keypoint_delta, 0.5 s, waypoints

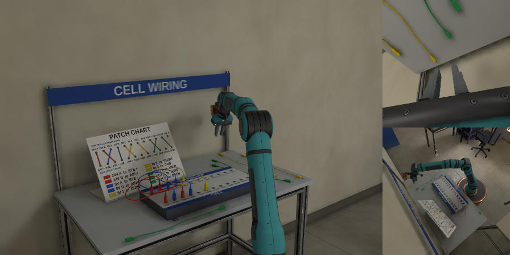R 147 526 1986, -16 92 35, -93 -2 -36, 23. Camera 694, 0 24 97, 100 2 0

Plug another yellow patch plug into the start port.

R556621571443462552453464533
